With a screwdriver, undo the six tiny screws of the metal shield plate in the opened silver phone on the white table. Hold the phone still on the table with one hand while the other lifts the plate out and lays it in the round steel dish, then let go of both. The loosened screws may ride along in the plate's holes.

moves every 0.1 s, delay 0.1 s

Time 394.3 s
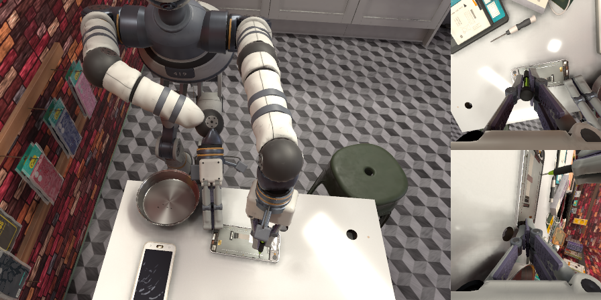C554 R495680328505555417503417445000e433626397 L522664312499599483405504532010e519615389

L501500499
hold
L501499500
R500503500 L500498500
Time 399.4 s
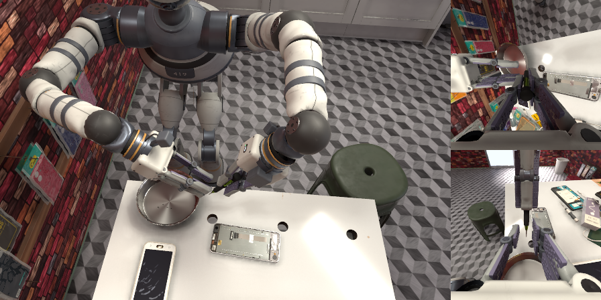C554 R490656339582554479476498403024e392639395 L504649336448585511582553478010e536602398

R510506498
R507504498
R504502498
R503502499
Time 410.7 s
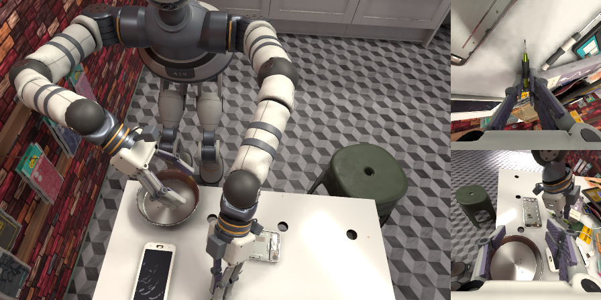C554 R479653337574562474478485404076e389634396 L500679291483581444566468432010e530623386

L500503500
L500504500
L500504500
L500504500
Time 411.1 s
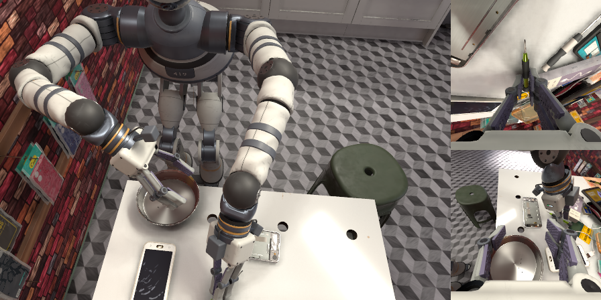C554 R479653337574562474478485404076e389634396 L499680291483581444566468432010e530623386

L500504500
L500500500
hold
hold
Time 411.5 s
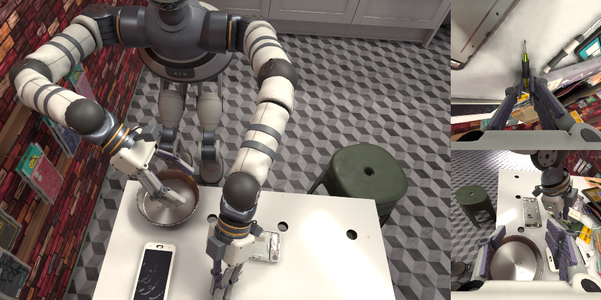C554 R479653337574562474478485404076e389634396 L499680291483581444566467432010e530624386

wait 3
L500500500500500500511
hold
hold
L500499500
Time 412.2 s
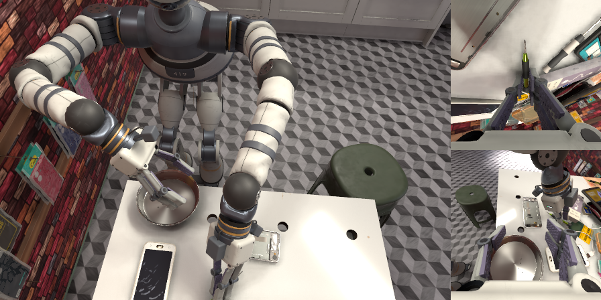C554 R479653337574562474478485404076e389634396 L500680290483581444566468432013e530624386

L499501501
hold
hold
hold
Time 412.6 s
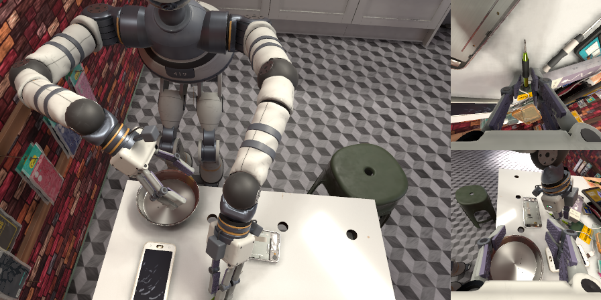C554 R479653337574562474478485404076e389634396 L499680291483581444566468432021e531623386

L500500500
hold
L500499500
hold
L500499500
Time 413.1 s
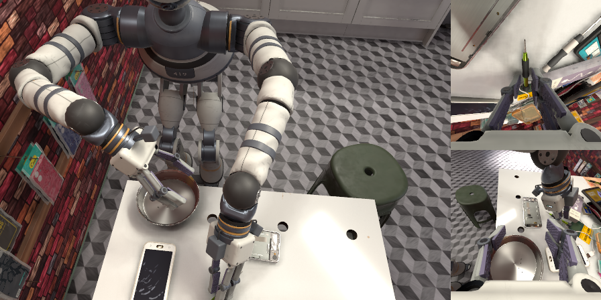C554 R479653337574562474478485404076e389634396 L499680291483581444566468432021e531623386

L500496500
L501493501
L501488502
L502483504500499501500
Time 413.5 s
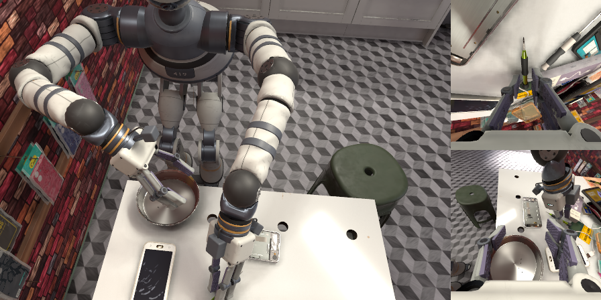C554 R479653337574562474478485404076e389634396 L500678291483581444566468432022e531622386

L502483505502496503500
L504487505504493505500
L505493506506490507500
L506496506506487509478
